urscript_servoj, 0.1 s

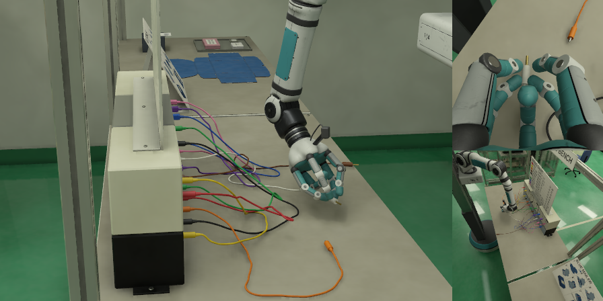R joints 45 82 86 16 60 -32, 315 -169 57, -33 68 -66, 77 -21 -61, 19, tips 0 -24 147, 23 -8 147, 5 5 142, 13 -17 93, -14 -6 146. Torso joints 970. Base. Camera 728 1259 716, -11 -93 -35, -99 12 0
servoj([0.7849, 1.4237, 1.5065, 0.2822, 1.0550, -0.5576])
rq_move(224)
set_thumb([0.000, -0.024, 0.147])
set_index([0.023, -0.008, 0.147])
set_middle([0.005, 0.005, 0.142])
set_ring([0.013, -0.017, 0.093])
set_little([-0.014, -0.006, 0.146])
set_torso([0.970])
set_base([0.000, 0.000, 0.0000])

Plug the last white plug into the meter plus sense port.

servoj([0.8072, 1.3880, 1.5392, 0.3149, 1.0565, -0.5472])
rq_move(228)
set_middle([-0.003, -0.002, 0.135])
set_ring([0.013, -0.017, 0.094])
set_little([-0.003, 0.001, 0.139])
set_base([0.000, 0.000, 0.0001])
